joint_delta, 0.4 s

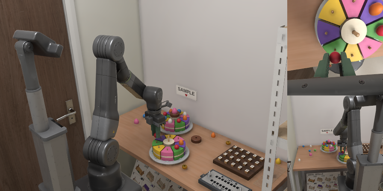R joints -17 24 111 0 45 22, 413 42 114, 0 0 -100, -9 -100 0, 23. Torso joints 493. Base. Camera -555 -1050 999, 58 70 -41, 75 -66 -7

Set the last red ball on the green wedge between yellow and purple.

R499535515500449501477
